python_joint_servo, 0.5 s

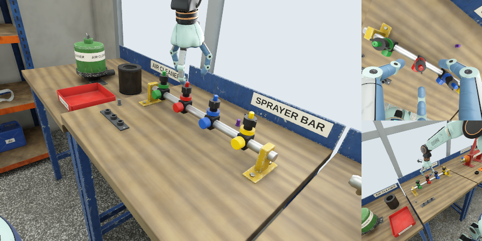R joints -11 28 81 -2 52 103, 587 112 177, 18 3 -98, -2 -100 -3, 80, tips 0 -48 147, 41 24 146, -43 24 146. Torso joints 274. Base. Camera 94 -353 395, 62 60 -50, 73 -68 8
arm.servo_j([-0.192, 0.496, 1.417, -0.042, 0.904, 1.803])
arm.gripper.move(0.080)
arm.move_thumb(0.000, -0.048, 0.147)
arm.move_index(0.041, 0.024, 0.146)
arm.move_middle(-0.043, 0.024, 0.146)
torso.move(0.274)
base.move(0.000, 0.000, 0.000)

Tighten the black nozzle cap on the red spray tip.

arm.servo_j([-0.191, 0.209, 1.856, -0.067, 0.415, 1.830])
arm.move_thumb(0.000, -0.048, 0.146)
arm.move_middle(-0.041, 0.024, 0.146)
